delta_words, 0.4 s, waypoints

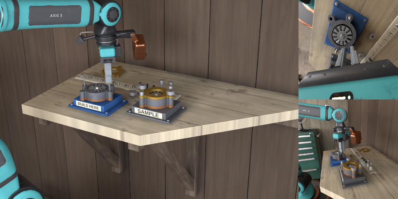R -147 621 1528, 0 100 0, -14 0 99, 15. Camera 712, -1 42 91, 100 2 0

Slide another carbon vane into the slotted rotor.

R right 71 down 12 away 73 ccw 36
